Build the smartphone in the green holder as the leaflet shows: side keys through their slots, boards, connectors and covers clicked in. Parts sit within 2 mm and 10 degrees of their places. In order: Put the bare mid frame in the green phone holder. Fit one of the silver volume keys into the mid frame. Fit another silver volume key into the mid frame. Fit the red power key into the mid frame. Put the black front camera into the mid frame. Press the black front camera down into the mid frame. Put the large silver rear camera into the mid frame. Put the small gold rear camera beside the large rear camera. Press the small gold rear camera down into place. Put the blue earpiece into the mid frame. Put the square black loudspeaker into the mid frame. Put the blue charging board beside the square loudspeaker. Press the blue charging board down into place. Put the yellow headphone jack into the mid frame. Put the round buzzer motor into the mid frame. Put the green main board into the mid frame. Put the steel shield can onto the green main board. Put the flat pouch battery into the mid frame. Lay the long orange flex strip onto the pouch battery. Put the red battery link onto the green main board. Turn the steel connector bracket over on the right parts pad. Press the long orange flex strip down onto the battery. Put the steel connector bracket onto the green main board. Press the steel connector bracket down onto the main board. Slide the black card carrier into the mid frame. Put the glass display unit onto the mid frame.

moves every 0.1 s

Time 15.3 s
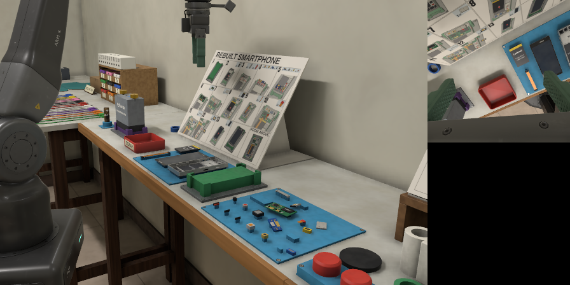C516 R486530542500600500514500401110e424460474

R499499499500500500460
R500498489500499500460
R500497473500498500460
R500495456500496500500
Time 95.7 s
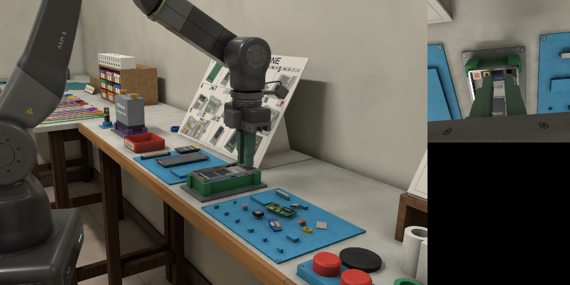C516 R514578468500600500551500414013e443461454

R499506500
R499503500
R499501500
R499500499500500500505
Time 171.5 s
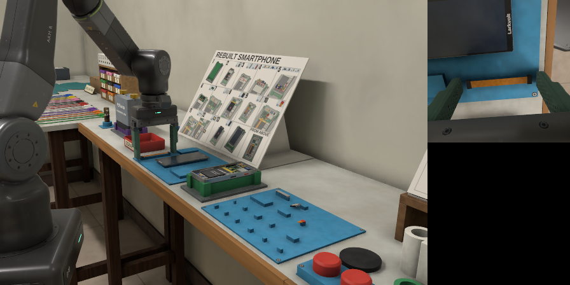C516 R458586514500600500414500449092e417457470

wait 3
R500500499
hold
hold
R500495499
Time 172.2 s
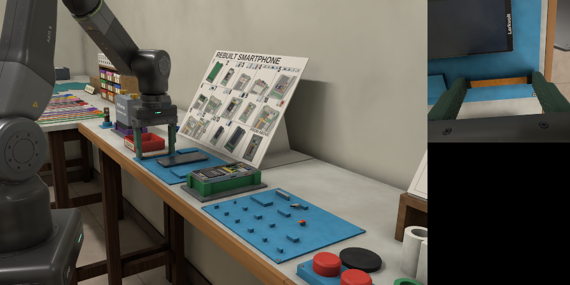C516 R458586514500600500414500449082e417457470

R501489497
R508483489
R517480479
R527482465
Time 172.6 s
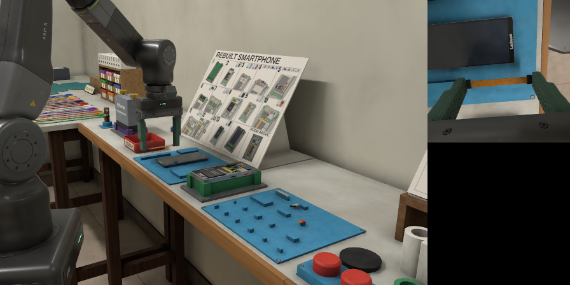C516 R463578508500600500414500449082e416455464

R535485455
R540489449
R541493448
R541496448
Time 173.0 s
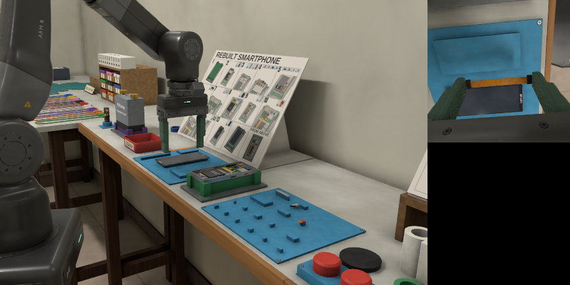C516 R480574486499600500414500449082e420453455

R540498449
R536502454
R532505460
R523507471
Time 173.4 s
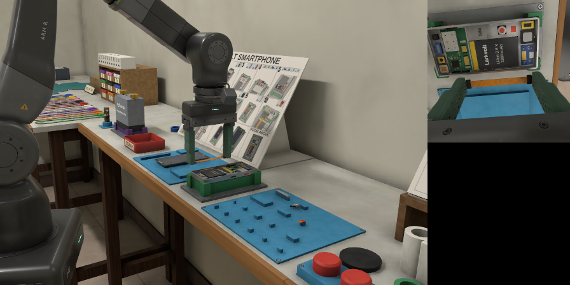C516 R494575469499600500414500449082e428454451

R514508481
R506505491
R502502497
hold
hold
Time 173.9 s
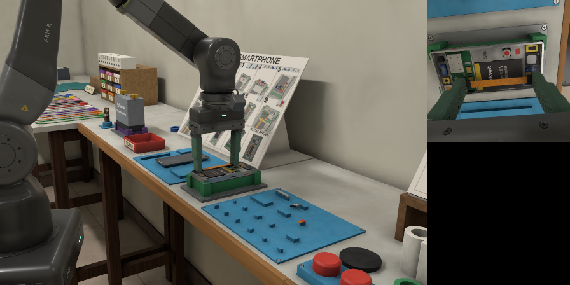C516 R498577464500600500414500449082e432456450

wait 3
R499499500
hold
hold
R499500500
hold
R499501500
R499503499
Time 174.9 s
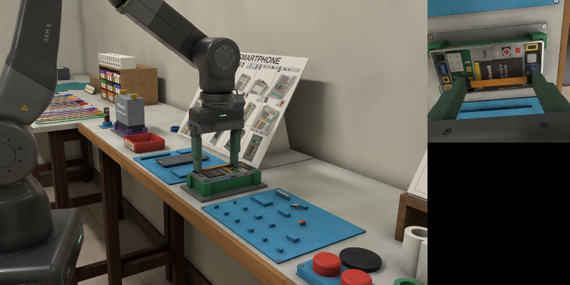C516 R498578465500600500414500449082e432456451

R500504499
R500504500
hold
R499501500
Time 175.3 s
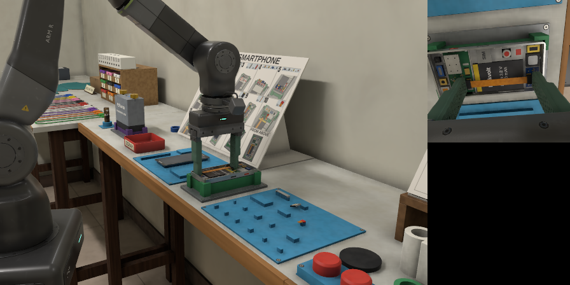C516 R498579465500600500414500449082e433456451

R499500499500500500504
hold
hold
hold
hold
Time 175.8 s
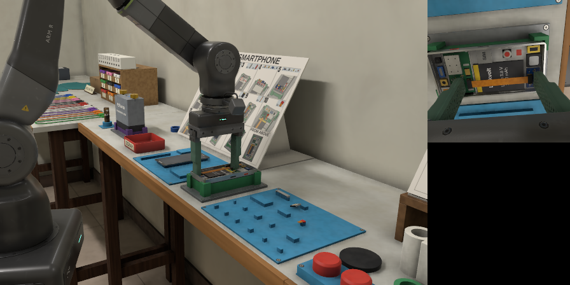C516 R498579464500600500414500449085e433456451

hold
R499498500
R499497500
R500496500
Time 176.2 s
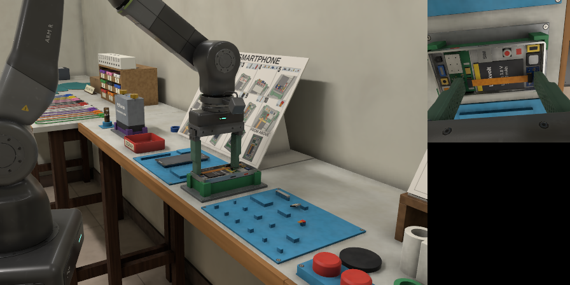C516 R498579465500600500414500449086e433456451

hold
hold
R499500499
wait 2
R499499500500500499480
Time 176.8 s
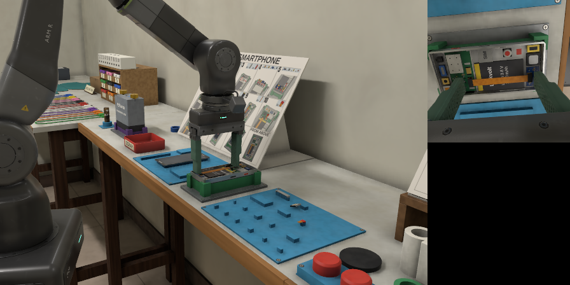C516 R498578464500600500414500449086e432456451

hold
hold
hold
hold
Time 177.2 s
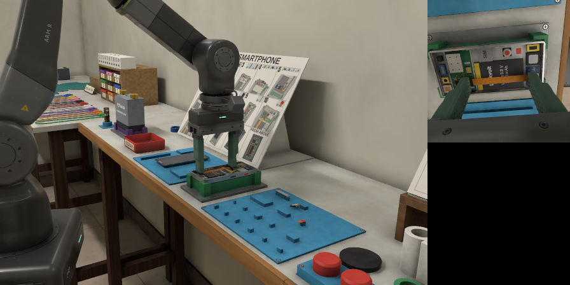C516 R498578465500600500414500449066e432456451

hold
R500500499501496500500
R500500499501478500500
R499500500500459500500
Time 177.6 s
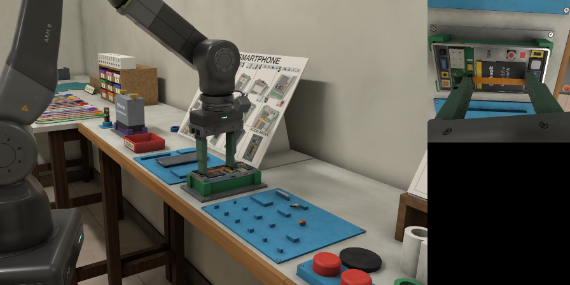C516 R498578464500600500428501431066e432456451

R499500500500450500500
R498500500500448500500
R499500500500447500500
R499500500499447500500
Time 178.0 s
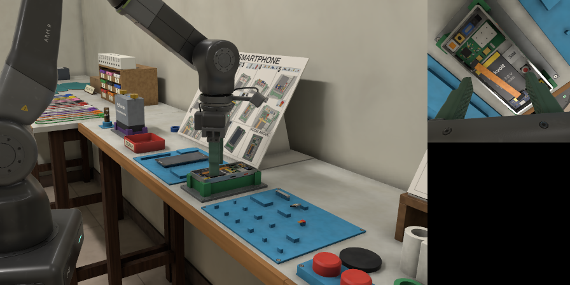C516 R498578464500600500497500400066e432456451

R499500500499447500500
R499500500500448500500
R499500499500448500500
R499499499500448500500
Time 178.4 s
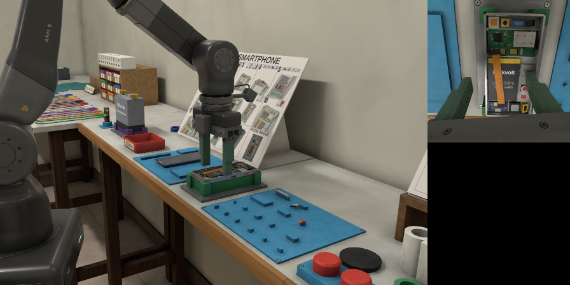C516 R497579464500600500568500427066e432456451

R499499500500447500500
R500500500500447500500
R500500499500448500500
R499499499500448500500
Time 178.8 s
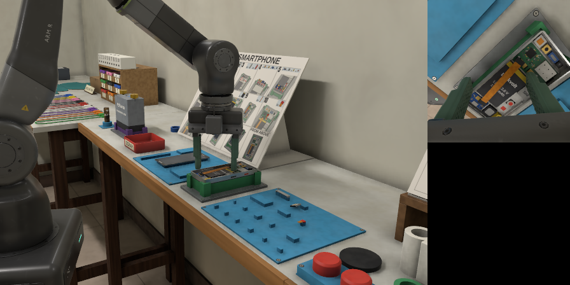C516 R497578466500600501600500496066e432456451

R499500496499447500500
R501501491498450499500
R503503486498466499500
R502504490
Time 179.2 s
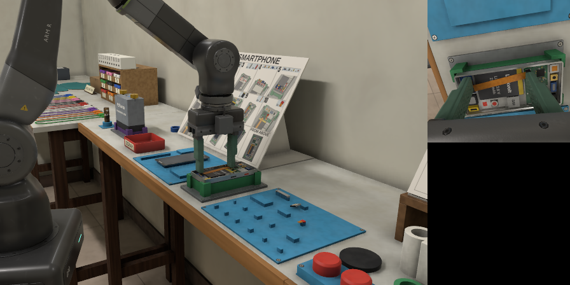C516 R497579464499600502588500548066e432456450

R500507499
R499507501
R499511501
R499513501
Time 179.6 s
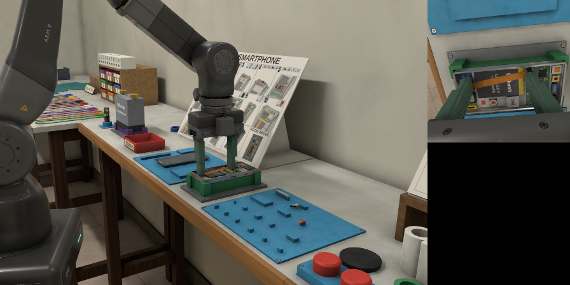C516 R498579464500600500586500551066e433456451

R499514501
R499512501
R499507502
R499502502
R499501502
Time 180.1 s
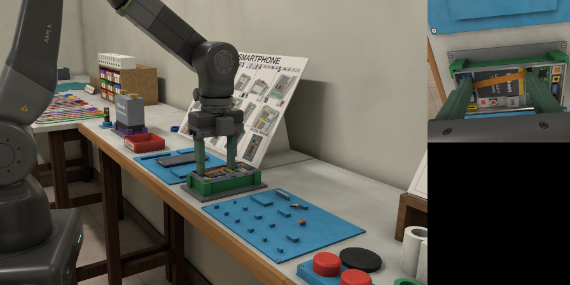C516 R497579464500600500586500551065e433456451

hold
hold
R499496501
R501492500
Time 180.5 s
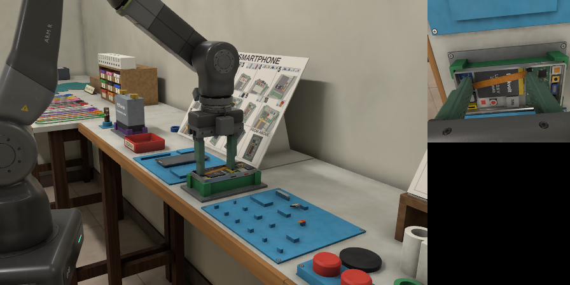C516 R497579464500600500586500551066e432456451

R508489490500500500500
R516489478500500500460
R525492465500500500460
R532497456500500500460
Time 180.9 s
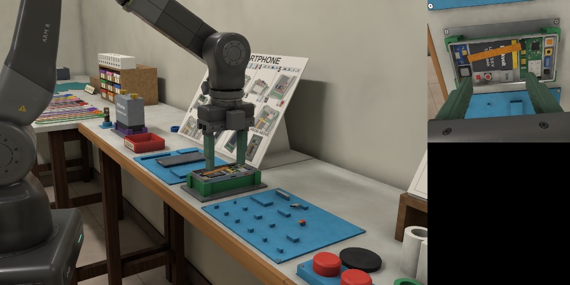C516 R504575456500600500586500551066e434456447

R536500451
R537502451
R537504451499500500475
R535506452
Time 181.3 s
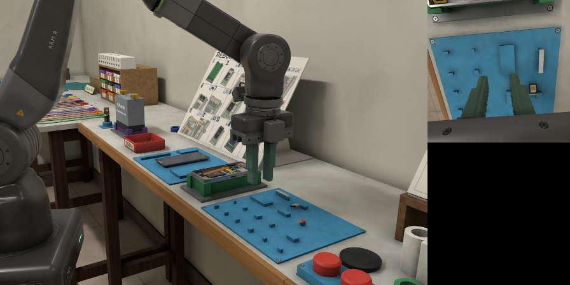C516 R520576434499600501586500551026e447461441

R532508456
R527509463
R520509473
R512508483
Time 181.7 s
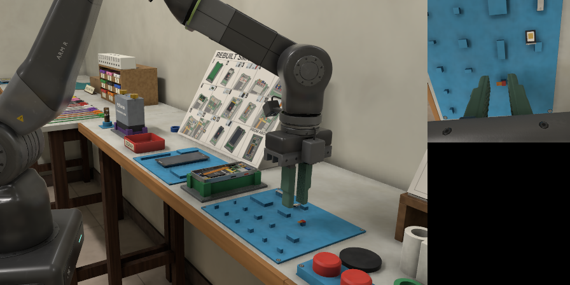C516 R532580418499600500586500551022e459467434

R505505492
hold
R500499500500500499500
hold
